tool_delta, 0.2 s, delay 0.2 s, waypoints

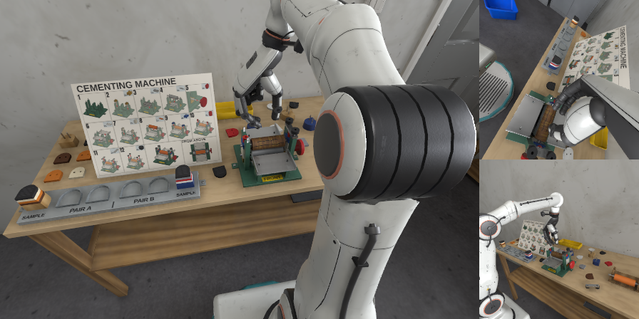R 75 384 544, 35 93 1, -93 35 -2, 32, tips 21 40 176, 34 93 178, 8 93 178, -14 57 94, -30 56 85. Base. Head -10 46. Camera 588, 0 72 70, 100 0 0

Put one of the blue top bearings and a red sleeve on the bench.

R499570516504496488499t500500500i500500500m500500500r500500500l500500500 B500500500 E501500
